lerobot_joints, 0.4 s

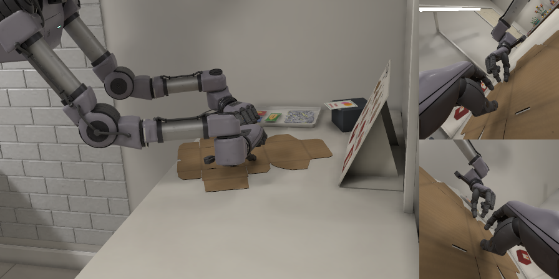R joints 25 0 65 77 -66 -96, 599 -45 28, 39 55 -74, 16 75 64, 12, tips 15 28 124, 22 66 125, 5 44 74, -11 40 66, -27 38 60. L joints 24 0 68 77 -67 -95, 598 49 36, 38 -55 -74, -16 75 -64, 13, tips 15 -27 124, 22 -66 126, 5 -43 74, -11 -40 66, -27 -38 60. Torso joints 477. Base. Camera 454 -1483 588, 1 94 -34, 100 -4 -8
{"right_j1.pos": 24.7, "right_j2.pos": -0.1, "right_j3.pos": 65.3, "right_j4.pos": 77.1, "right_j5.pos": -66.0, "right_j6.pos": -96.4, "right_grip.pos": 12, "right_thumb_x.pos": 15.3, "right_thumb_y.pos": 27.9, "right_thumb_z.pos": 124.0, "right_index_x.pos": 22.1, "right_index_y.pos": 65.7, "right_index_z.pos": 125.4, "right_middle_x.pos": 5.0, "right_middle_y.pos": 43.6, "right_middle_z.pos": 74.4, "right_ring_x.pos": -11.3, "right_ring_y.pos": 40.1, "right_ring_z.pos": 66.0, "right_little_x.pos": -27.0, "right_little_y.pos": 37.6, "right_little_z.pos": 59.8, "left_j1.pos": 24.2, "left_j2.pos": 0.3, "left_j3.pos": 67.6, "left_j4.pos": 76.7, "left_j5.pos": -66.9, "left_j6.pos": -94.7, "left_grip.pos": 14, "left_thumb_x.pos": 15.2, "left_thumb_y.pos": -26.6, "left_thumb_z.pos": 124.2, "left_index_x.pos": 22.2, "left_index_y.pos": -66.1, "left_index_z.pos": 125.8, "left_middle_x.pos": 5.0, "left_middle_y.pos": -43.5, "left_middle_z.pos": 74.2, "left_ring_x.pos": -11.3, "left_ring_y.pos": -39.9, "left_ring_z.pos": 66.3, "left_little_x.pos": -27.1, "left_little_y.pos": -37.8, "left_little_z.pos": 59.9, "t1.pos": 477.0, "forward.pos": 0.0, "left.pos": 0.0, "turn_left.pos": 0.0}

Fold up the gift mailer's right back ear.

{"right_j1.pos": 24.6, "right_j2.pos": 0.1, "right_j3.pos": 64.7, "right_j4.pos": 77.2, "right_j5.pos": -66.0, "right_j6.pos": -97.0, "right_grip.pos": 35, "right_thumb_x.pos": 12.3, "right_thumb_y.pos": 6.9, "right_thumb_z.pos": 126.0, "right_index_x.pos": 22.4, "right_index_y.pos": 65.6, "right_index_z.pos": 125.4, "right_middle_x.pos": 5.0, "right_middle_y.pos": 43.6, "right_middle_z.pos": 75.1, "right_ring_x.pos": -11.3, "right_ring_y.pos": 40.0, "right_ring_z.pos": 65.3, "right_little_x.pos": -27.1, "right_little_y.pos": 36.8, "right_little_z.pos": 59.3, "left_j1.pos": 24.6, "left_j2.pos": 0.0, "left_j3.pos": 64.9, "left_j4.pos": 77.3, "left_j5.pos": -66.3, "left_j6.pos": -97.0, "left_grip.pos": 15, "left_thumb_x.pos": 14.8, "left_thumb_y.pos": -25.8, "left_thumb_z.pos": 124.4, "left_index_x.pos": 22.3, "left_index_y.pos": -66.3, "left_index_z.pos": 125.9, "left_middle_x.pos": 5.0, "left_middle_y.pos": -43.5, "left_middle_z.pos": 74.2, "left_ring_x.pos": -11.3, "left_ring_y.pos": -39.9, "left_ring_z.pos": 66.4, "left_little_x.pos": -27.1, "left_little_y.pos": -37.8, "left_little_z.pos": 59.9, "t1.pos": 476.4, "forward.pos": 0.0, "left.pos": -0.1, "turn_left.pos": 0.0}
